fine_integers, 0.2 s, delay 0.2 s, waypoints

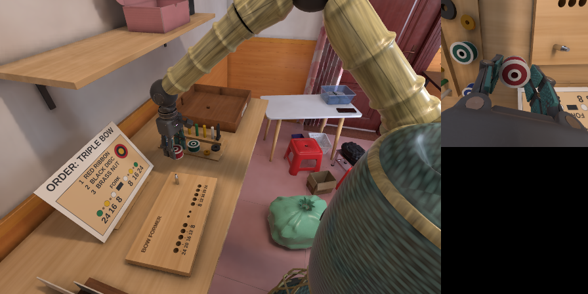R 732 137 112, 0 0 -100, -31 95 -1, 53. Base. Camera 125 431 646, 59 -51 -63, -66 -75 -2
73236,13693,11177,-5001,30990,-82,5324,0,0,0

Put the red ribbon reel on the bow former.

64694,19516,12940,-5890,30907,-29,4360,-14,0,-7
